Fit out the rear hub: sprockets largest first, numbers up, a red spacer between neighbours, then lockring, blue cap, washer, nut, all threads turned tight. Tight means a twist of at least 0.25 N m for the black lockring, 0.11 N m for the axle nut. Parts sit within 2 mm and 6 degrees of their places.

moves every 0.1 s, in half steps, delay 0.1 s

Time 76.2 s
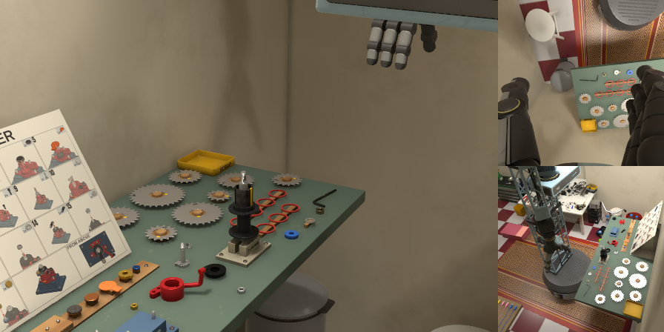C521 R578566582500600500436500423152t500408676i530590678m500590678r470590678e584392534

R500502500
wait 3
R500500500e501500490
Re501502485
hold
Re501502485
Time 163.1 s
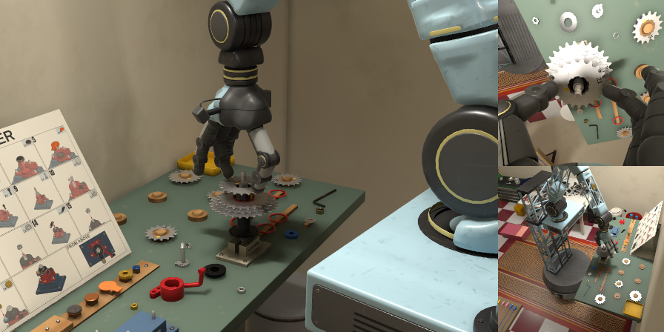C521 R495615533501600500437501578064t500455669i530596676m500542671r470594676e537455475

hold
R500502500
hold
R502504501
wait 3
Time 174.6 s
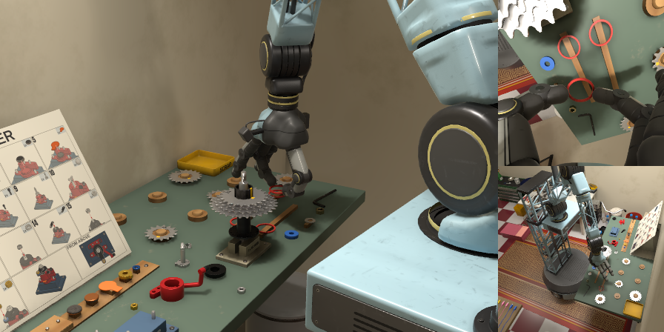C521 R513632565498600503447496585032t500471658i530611667m500526660r470612667e533467502

R482436468500568500500
R478444460498566499500
R476452453498564499500
R473458450499564497500
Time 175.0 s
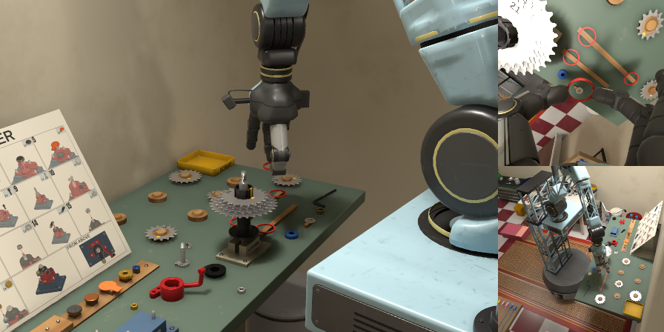C521 R509618558499600504493496600032t500471658i530611667m500526660r470612667e532460485

R472462448501564498500
R470464447500562500500
R470468447498562499500
R470474442498566499500
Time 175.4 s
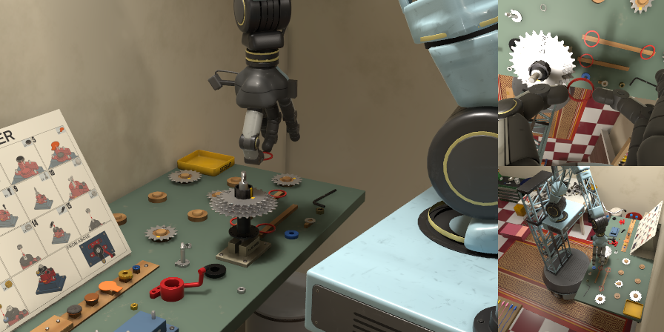C521 R503608547501600504540496592032t500471658i530611667m500526660r470612667e532455470

R468494442500568500500
R471526449500568500500e465508468
R479552465498566499500
R487560483498560499500
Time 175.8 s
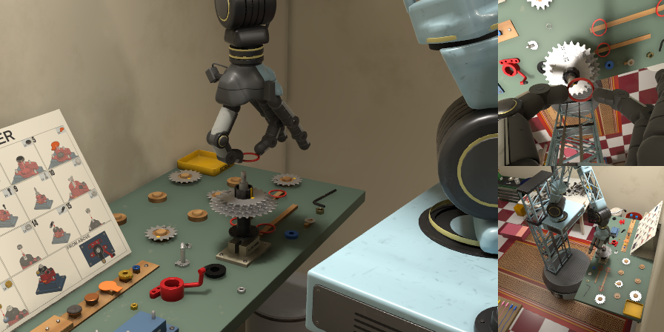C521 R497607535502600503579496561032t500471658i530611667m500526660r470612667e529454461

R498550493500546500500
R503534499499522502500
R500518500
hold
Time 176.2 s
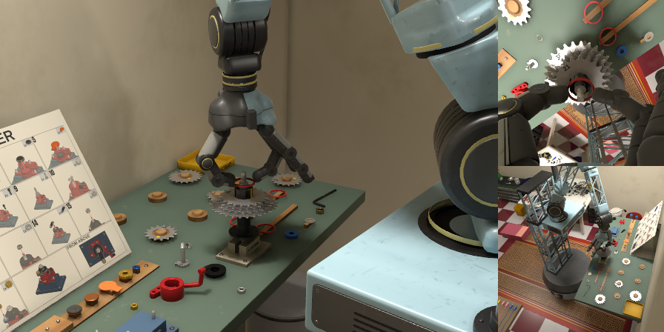C521 R495617532503600501595496531032t500471658i530611667m500526660r470612667e518459462

R500502500
hold
hold
R500504500
hold
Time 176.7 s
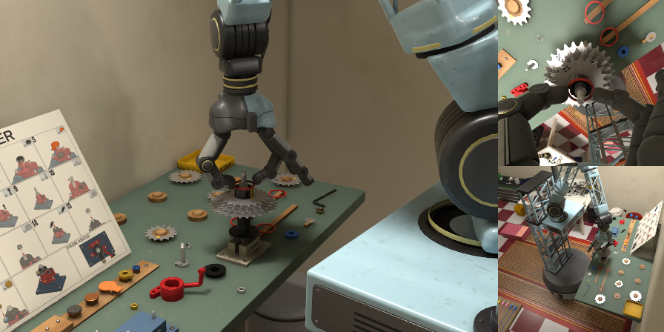C521 R495618532503600501595497532032t500471658i530611667m500526660r470612667e518459463

R501508498
R501510498
R500508500
hold
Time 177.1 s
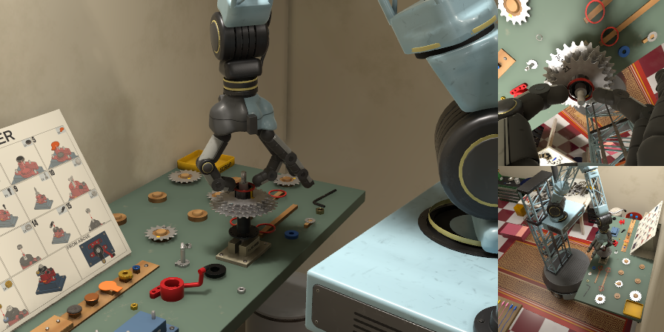C521 R495619532503600501595497532032t500471658i530611667m500526660r470612667e518460463

hold
R500512500t500504498i500498502m500493498r500498501
R500522500i500496503r500497502
R499520502t500505498i500494504m500492498r500496502
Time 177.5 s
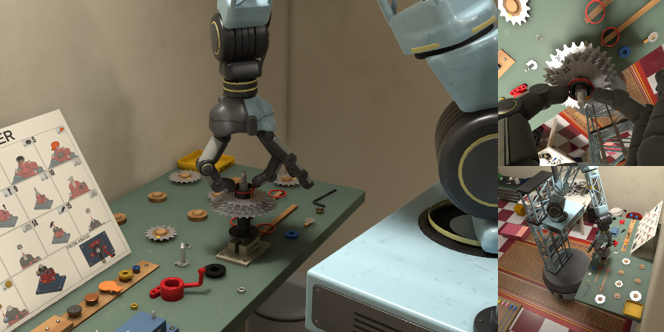C521 R495620532503600501595497532032t500471658i530611667m500526660r470612667e517460464

R499512502t500504498i500497502m500493498r500497502
Rt500501499i500501499m500498499r500501500
Rt500499500i500504497m500500499r500503498
Rm500501499
